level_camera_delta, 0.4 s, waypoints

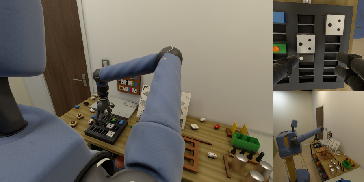R -223 637 758, -3 100 -8, -41 -9 -91, 73, tips 0 -52 178, 15 44 178, -15 44 178. Base. Camera 738, 1 45 89, 100 -2 0

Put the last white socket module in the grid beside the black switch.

R625428517498552496497t500506499i500502500m500502500
